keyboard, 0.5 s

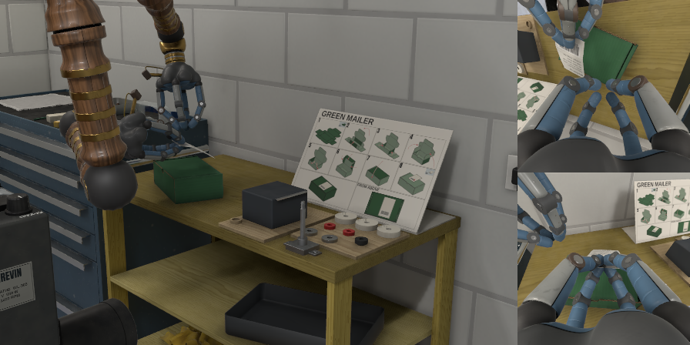R -226 427 1843, 86 26 44, 16 68 -71, 2, tips 0 -11 179, 11 0 178, 0 11 178, -10 0 179. L -218 399 1974, 15 93 -34, -99 16 -1, 19, tips 0 19 179, 20 0 179, 0 -20 179, -20 0 179. Base. Camera 573, 0 27 96, 100 0 0

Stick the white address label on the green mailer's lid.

R> a1 f18 s1 j1 x2
